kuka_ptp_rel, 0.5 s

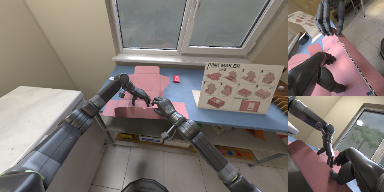R joints 25 26 -38 115 14 -28 19, 514 -10 86, 58 45 -68, 53 41 74, 21, tips 19 29 122, 21 63 124, 4 67 124, -12 73 122, -28 75 110. L joints 65 19 -48 59 81 -79 -62, 586 88 16, 2 0 -100, -5 100 0, 83, tips 14 0 125, 21 -100 126, 2 -96 124, -13 -99 122, -28 -99 105. Torso joints 231. Base. Head 6 38. Camera 125 8 543, 72 8 -69, 11 -99 -1

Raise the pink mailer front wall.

R: PTP_REL {A1 -6.94, A2 5.17, A3 2.86, A4 8.37, A5 -0.66, A6 -1.11, A7 1.19}
R: GRIP(63.7)
R: SET_thumb({thumb_x -1.3, thumb_y -14.2, thumb_z 0.5})
R: SET_index({index_x 0.0, index_y 13.9, index_z -0.3})
R: SET_middle({middle_x 0.0, middle_y 11.0, middle_z -0.4})
R: SET_ring({ring_x 0.0, ring_y 8.4, ring_z 0.1})
R: SET_little({little_x 0.0, little_y 9.9, little_z -1.0})
L: GRIP(87.6)
